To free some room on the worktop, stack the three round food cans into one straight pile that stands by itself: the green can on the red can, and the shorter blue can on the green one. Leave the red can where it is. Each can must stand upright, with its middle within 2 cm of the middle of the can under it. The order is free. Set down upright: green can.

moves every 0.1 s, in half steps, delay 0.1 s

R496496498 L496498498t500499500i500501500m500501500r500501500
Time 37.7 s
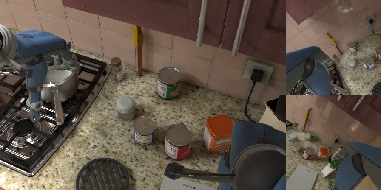C549 R546660329500600500541500591154t526483696i537667699m507668700r478668694e558538205 L439667402500600500459500409154t526517696i537333698m507332700r478331694e385527301

L506502504500498498500t500491502i500509501m500509500r500509500
L521508516500492494500t500489502i500513501m500512500r500512500
L544518532501484486500t500484501i500514501m500512500r500512500
L564528545504476478500t500488500i500512500m500512500r500512500
L580536553504470472500t500490500i500511500m500512500r500512500
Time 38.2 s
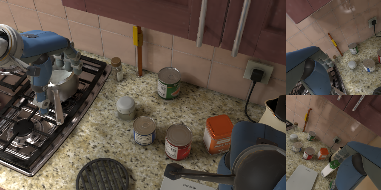C549 R546660329500600500541500591154t526483696i537667699m507668700r478668694e558538205 L443669405504600500464501407130t527502698i537348700m507345700r478344694e388528303

L586538557507464468500t500496500i500504500m500510500r500505500
L588540557507462466500t500495500i500503500m500505500r500505500
L584538555507460466500t500498500m500499500r500503500
L582538553507462466500t500492500i500505500m500501500
L580536551507460464500t500499500i500501500
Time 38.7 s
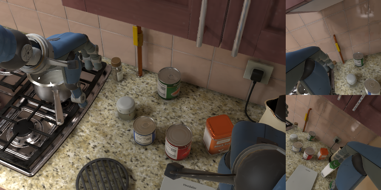C549 R546660329500600500541500591154t526483696i537667699m507668700r478668694e557537205 L461677416523597505487508401113t527494698i537356700m507355700r478355694e401539308

L580536551509460465500t500494500i500503500m500504500
L578536549509460465500t500502500i500499500m500501500
L572534546509462469500i500499500
L567530540506468470500
L559526535506470474500e570584502
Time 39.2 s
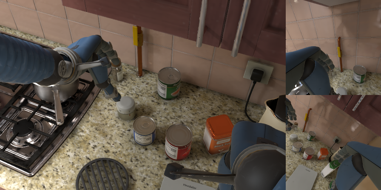C549 R546660329500600500541500591154t526483696i537667699m507668700r478668694e557537204 L479685428542589517517510402109t527492698i537358700m507357700r478356694e420556309

L559524535506472474500e551580516
L561526537506470474500e540584525
L565532539506468472500e531590537
L575538544506464470500e518600554
L580542547507464468500e500610574
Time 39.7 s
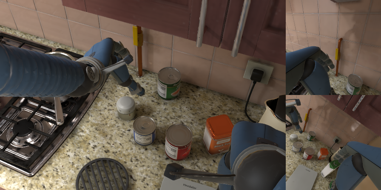C549 R546660329500600500541500591154t526483696i537667699m507668700r478668694e557537204 L491689435551582527536509407109t527492698i537358700m507357699r478356694e426566312

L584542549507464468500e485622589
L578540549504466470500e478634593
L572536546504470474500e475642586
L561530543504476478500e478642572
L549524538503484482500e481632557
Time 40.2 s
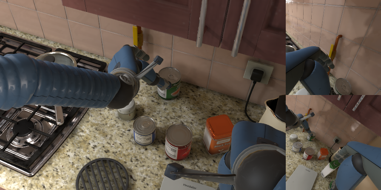C549 R546660329500600500541500591154t526483696i537667699m507668700r478668694e557537204 L508697445557571542557503418109t527493698i537358700m507357699r478356694e424586325

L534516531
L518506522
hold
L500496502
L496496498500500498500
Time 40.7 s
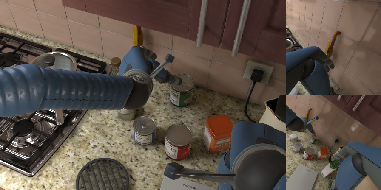C549 R546660329500600500541500591154t526483696i537667699m507668700r478668694e557537204 L515700450558567546561500421109t527493698i537358700m507357699r478356694e422601332

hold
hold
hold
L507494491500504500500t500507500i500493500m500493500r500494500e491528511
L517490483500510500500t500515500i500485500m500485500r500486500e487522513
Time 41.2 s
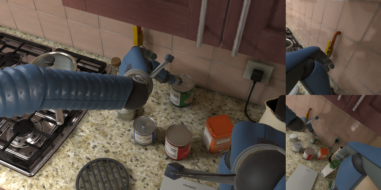C549 R546660329500600500541500591154t526483696i537667699m507668700r478668694e557537204 L515700450559567546561500421110t527493698i537357700m507357699r478356694e422601332

L526482476500518500500t501513501i500482500m500481500r500485500e481510516
L530476472500524498500t500510500r500488500e485500515
L532480473500526498500t500508499i500494500r500493500e489500509
L530492474500524498500
L524508476500520500500
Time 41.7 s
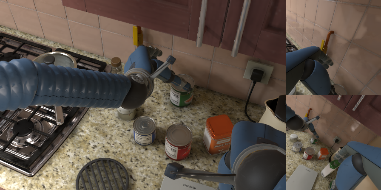C549 R546660329500600500541500591154t526483696i537667699m507668700r478668694e557537204 L521697446564567538551500414149t527512698i537336700m507337700r478337694e420598334

L520516480500516500500
hold
L503506490
L498500494
hold
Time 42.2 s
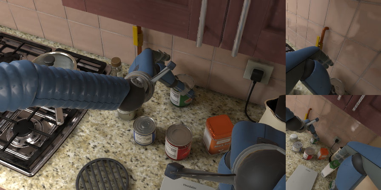C549 R546660329500600500541500591154t526483696i537667699m507668700r478668694e557537204 L525700443567567533544500410150t527514698i537339700m507337700r478337694e419599334

hold
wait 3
L492492495
hold
L490492495
L492494495
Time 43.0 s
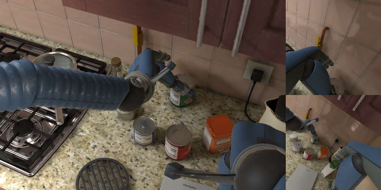C549 R546660329500600500541500591154t526483696i537667699m507668700r478668694e557537204 L525700443567567533544500410150t527514698i537339700m507337700r478337694e419598334

hold
hold
L504512500t500494500i500502499m500504500r500503500
L512528505t500486500i500509499m500512500r500511500
L521552510i500508499m500512500r500511500
L525566514500500498500t500489500m500512500r500511500
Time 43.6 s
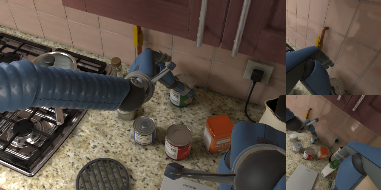C549 R546660329500600500541500591154t526483696i537667699m507668700r478668694e557537204 L525701443567567532544500410138t527507698i537344702m507342700r478341694e420600334

L523568512t500487500i500506499m500512500r500511500
L517562509t499485500i500511500m500512500r500511500
L510550505t500487500i500511500m500512500r500511500
L504538500t500489500i500511500m500512500r500512500
L500522498t500490500i500511500m500512500r500512500
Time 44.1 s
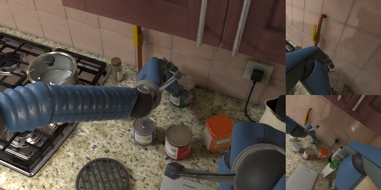C549 R546660329500600500541500591154t526483696i537667699m507668700r478668694e557537204 L530714446567568531543499410100t526486698i537358700m507361700r478359694e423618334

L496510496t500491500i500511500m500512500r500512500
Lt500492500i500511500m500512500r500512500
Lt500504500i500512500m500511500r500512500
Li500512500m500499500r500505500
Lt500496499i500500499m500501499r500502500
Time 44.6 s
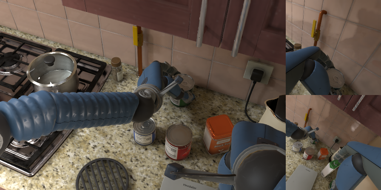C549 R546660329500600500541500591154t526483696i537667699m507668700r478668694e557537204 L531717447567567532544500410077t527478698i537375700m507377700r478378694e423623333

Lt500483499i500500499m500501499
Lt501474497i500505498m500506498
Lt501476497i500510499m500507498
Lt501477497i500513499m500512498r500502500
Lr500503500
hold
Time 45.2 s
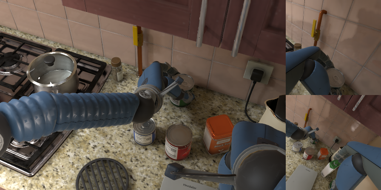C549 R546660329500600500541500591154t526483696i537667699m507668700r478668694e557537204 L531717447567567532544500410073t527476698i537378700m507376700r478382694e424624333

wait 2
L493476489
L491454483500502500500
L490420469500506500500
L490390453500510500500
L484372430500518500500
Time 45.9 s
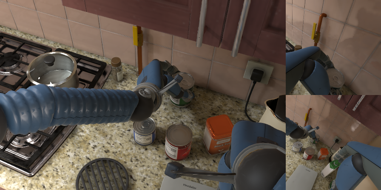C549 R546660329500600500541500591154t526483696i537667699m507668700r478668694e557537204 L531712445568567532543500410073t526476698i537378700m507376700r478383694e423617333

L481372410500524500500
L477386392498528502500
L476404380498530502500
L475424369496530502500
L475440364496532500500
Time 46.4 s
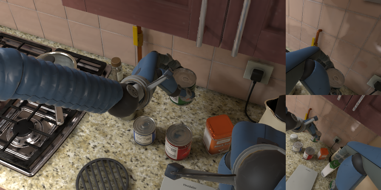C549 R546660329500600500541500591154t526483696i537667699m507668700r478668694e557537204 L528691426571566523529502404073t526476698i537378700m507376700r478383694e416586333

L477456366496530500500
L480472374496526500500
L485486388496522500500
L488500405498516500500
L490508425
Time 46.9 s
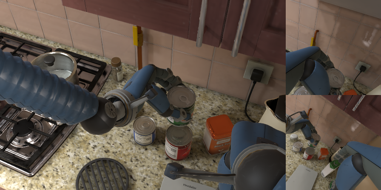C549 R546660329500600500541500591154t526483696i537667699m507668700r478668694e557537204 L525686400574567510513501401073t526476698i537378700m507376700r478383694e403569334

L492510445
L495506465
hold
L495496494498502500500
hold
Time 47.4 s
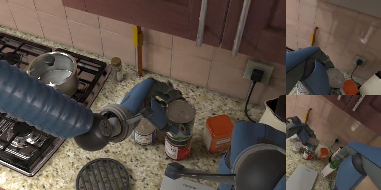C549 R546660329500600500541500591154t526483696i537667699m507668700r478668694e557537205 L524688393574567509511501401073t526476698i537378700m507376700r478383694e403569334

hold
hold
L498500498
L498508498
L500516498
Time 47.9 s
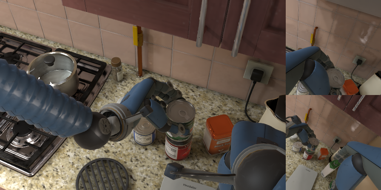C549 R546660329500600500541500591154t526483696i537667699m507668700r478668694e557537205 L524688393574567508510500401073t526476698i537378700m507376700r478383694e402569334

L498518498
L498514500
L496510500
L496504500
hold
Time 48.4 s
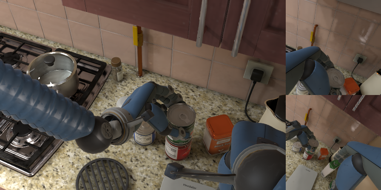C549 R546660329500600500541500591154t526483696i537667699m507668700r478668694e557537204 L525692393574567507510500401073t526476698i537378700m507376700r478383694e403572335

hold
Lt503477497m501512497
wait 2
L496498498t501488499i500506499m500506499
L496500498t499500500i499500500m499500500
L494498498t500501500i500498500m500498500r500498500
L490492497t500502500i500497500m500497500r500497500
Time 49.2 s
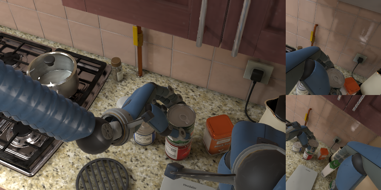C549 R546660329500600500541500591154t526483696i537667699m507668700r478668694e557537204 L525693393574567507510500401074t526477698i537377700m507376700r478383694e403573336

L478482496t500503500i501496500m500496500r500495500
L466474497500502500500t500507500i500492500m500493500r500488500
L450464500502510504500t500514500i500485500m500486500r500482500
L440460503501522508500t501520500i500479500m500480500r500478501
L431464510503534512500t501522500i500475500m500476500r500477500
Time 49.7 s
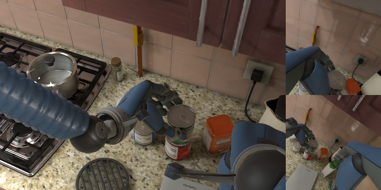C549 R546660329500600500541500591154t526483696i537667699m507668700r478668694e557537205 L521690393574567507509501400092t526485698i537367700m507367700r478370694e400570336

L428470518503542514500t501514500i500485500m500481499r500479499
L432488525505546514500t500511500i500490500r500484499
L439504529505546514500i500496500
L449520534505546514500
R498498498 L457532537505546514500
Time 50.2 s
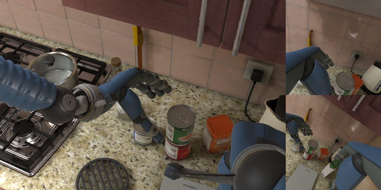C549 R546660329500600500541500591154t526483696i537667699m507668700r478668694e557537205 L509686396567573491484503401143t527510698i537342700m507341699r478340694e381566342

L463538537505546514500
L467544537507544515500
L469546540507544515500
L469546540507542515500
L471544540507540513500
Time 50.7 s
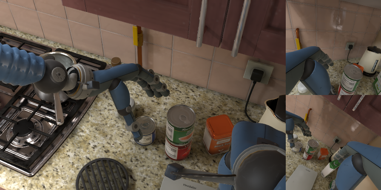C549 R546660329500600500541500591154t526483696i537667699m507668700r478668694e558537204 L502694402554580474453503412144t526510698i537341700m507341699r478340694e369579351

L471544538507536513500
L473540534505532510500
L473538530505526508500
L476534524504520504500
L478528520504512502500
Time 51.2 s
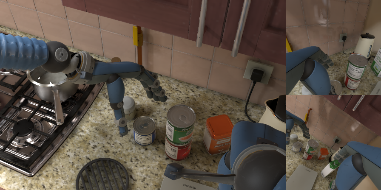C549 R546660329500600500541500591154t526483696i537667699m507668700r478668694e558537204 L497703408538586465432500427144t526510698i537341700m507341699r478340694e366595357

L485518513
L489508507502502500500
hold
hold
hold
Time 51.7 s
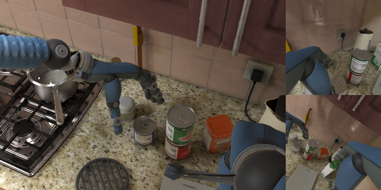C549 R546660329500600500541500591154t526483696i537667699m507668700r478668694e558537204 L494707411534586463428500431144t526510698i537341700m507341699r478340694e366602358

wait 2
L503510492t500496500i500503500m500505500r500504500
L509526489t500489500i500511500m500512500r500511500
L516546481m500512500r500511500
L520556480t500490499i500510499m500512500r500511500
L518558481t500490499i500510499m500512500r500512500
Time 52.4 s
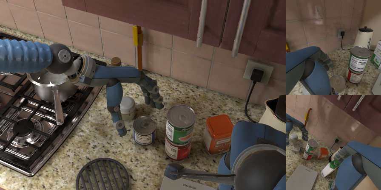C549 R546660329500600500541500591154t526483696i537667699m507668700r478668694e558537204 L496711410534587463428499431122t527500698i537352700m507352699r478350694e367604358

L513554483502498498500t500489500i500511500m500512500r500512500
L509544489t500488500i500513500m500512500r500512500
L505534490t500488500i500513500m500512500r500512500
L502520494t500490500i500512500m500512500r500512500
L498510496t500490500i500512500m500512500r500512500
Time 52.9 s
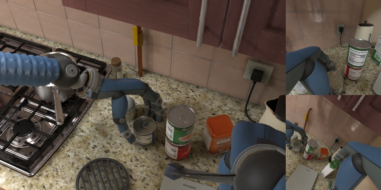C549 R546660329500600500541500591154t526483696i537667699m507668700r478668694e558537204 L499721407535587464428500431086t527483698i537370699m507371699r478369694e370611358

Lt500490500i500512500m500512500r500512500
Lt500490500i500512500m500511500r500512500
Lt500503500i500505500m500505500r500505500
Lt500497500i500501500m500500499r500504500
Lt500487499i500504499m500502499
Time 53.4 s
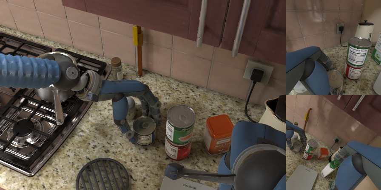C549 R546660329500600500541500591154t526483696i537667699m507668700r478668694e558537204 L499722407535587464428500430068t527477698i537383700m507383700r478385694e370612358

Lt501476497i500509498m500504498
Lt501476497i500511498m500506499
Lt501475496i500515498m501510498r500503500
hold
Lr500503500
hold
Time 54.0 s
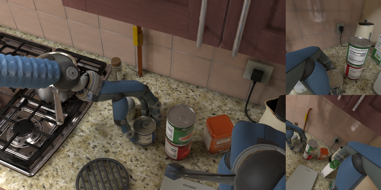C549 R546660329500600500541500591154t526483696i537667699m507668700r478668694e558537204 L499722407535587464428500430065t527473698i537383700m507383700r478388694e370612358

hold
hold
hold
hold
L498496500
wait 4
L494478496
L491456493
L485418491500494500500
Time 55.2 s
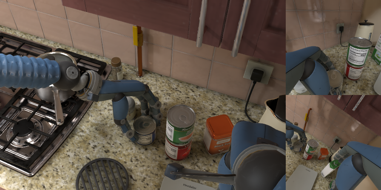C549 R546660329500600500541500591154t526483696i537667699m507668700r478668694e558537204 L499722407535587464428500430065t526473698i537383700m507382700r478390694e370611358

L483384491500486500500
L479358484498478502500
L482348480498472502500
L486342475498468502500t503475496i499515497
L492342469500464502500
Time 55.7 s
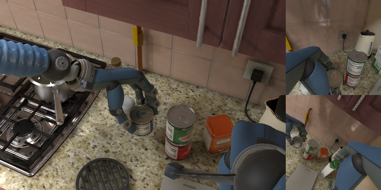C549 R546660329500600500541500591154t526483696i537667699m507668700r478668694e558537204 L497703405539586468436501423065t526473698i537383700m507382700r478390694e367590355

L503346464500464504500
L520352457498464504500
L548370454498466504500
L574392452500468504500
L596426456500474504500
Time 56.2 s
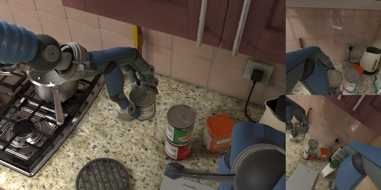C549 R546660329500600499541501591154t526483696i537667699m507668700r478668694e557537204 L499676399547586478457501410065t526473698i537383700m507383700r478390694e377555336

L605454462500482504500
L602480476500490502500
L590498485
L569506496502498498500
L548510498
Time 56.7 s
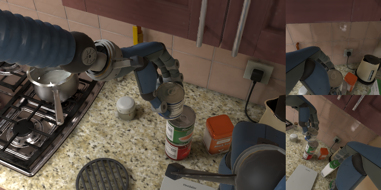C549 R546660329500600500541500591154t526483696i537667699m507668700r478668694e557537205 L518667393547587483468499405065t527473698i537383700m507383700r478390694e403548317

L530504500
hold
R496496498
hold
hold
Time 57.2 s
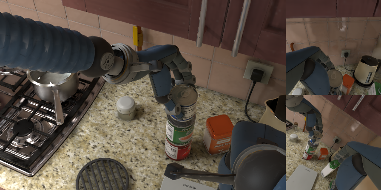C549 R546660329500600500541500591154t526483696i537667699m507668700r478668694e557537204 L525669393547587484469500405065t527473698i537383700m507383700r478390694e409551315

hold
L496494498
L496496498
R496496498 L496502500
L494510500
L494516502
L494518502
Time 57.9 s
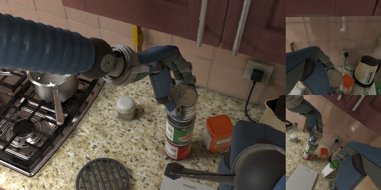C549 R546660329500600500541500591154t526483696i537667699m507668700r478668694e557537205 L525670393548586484469500405065t527473698i537383700m507383700r478390694e409552316

L494516500
L496512500
hold
Lt504475496
hold
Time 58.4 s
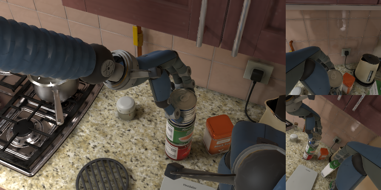C549 R546660329500600500541500591154t526483696i537667699m507668700r478668694e557537204 L525674394548586484469500405065t527473698i537383700m507383700r478390694e410554318

hold
L496498498t501487499i500507499m500505499
L496500498t499500500i500501500m500499500
L494498500t499501500i500498500m500498500r500498500
L492492499t499502500i500497500m500497500r500497500
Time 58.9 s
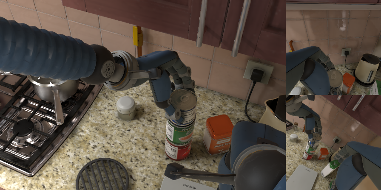C549 R546660329500600500541500591154t526483696i537667699m507668700r478668694e557537204 L525675394548586484469500405066t527474698i537382700m507382700r478390694e410554318

L484480501t500503500i500496500m500496500r500495500
L472468502t500507500i500491500m500491500r500488500
L452452500t500513499i500484499m500484499r500483501
L432440496t500519499i500478499m500480499r500474500
L409442481t500519500i500479500m500479500r500478501
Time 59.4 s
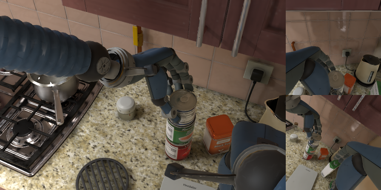C549 R546660329500600500541500591154t526483696i537667699m507668700r478668694e557537205 L522671394548586485469501405085t527482698i537372700m507372700r478377694e407551317

L395448463t500512500i500486500m500486500r500480499
L388460445
L391464435
L399464432
L409460434
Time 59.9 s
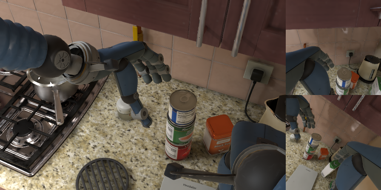C549 R546660329500600500541500591154t526483696i537667699m507668700r478668694e557537204 L504662388549586486470502405124t526500698i537350700m507351700r478350694e391538314

L420458443496502504500
L432458452
L445462461
L456468468
L470478477
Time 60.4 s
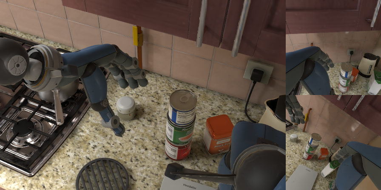C549 R546660329500600500541500591154t526483696i537667699m507668700r478668694e557537205 L489654378549586486470501405124t526500698i537350700m507351700r478350694e378527306

hold
hold
hold
hold
hold
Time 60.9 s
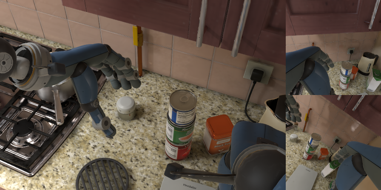C549 R546660329500600500541500591154t526483696i537667699m507668700r478668694e557537205 L486652375548587485469500405124t526500698i537350700m507351700r478350694e374525304

hold
hold
hold
hold
hold
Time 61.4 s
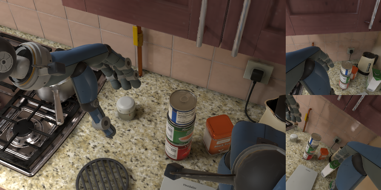C549 R546660329500600500541500591154t526483696i537667699m507668700r478668694e557537205 L486652375547587484469500405124t526500698i537350700m507351700r478350694e374525304

hold
hold
hold
hold
hold
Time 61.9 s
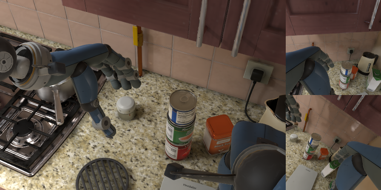C549 R546660329500600500541500591154t526483696i537667699m507668700r478668694e557537205 L486652375547587484469500405124t526500698i537350700m507351700r478350694e374525304

done
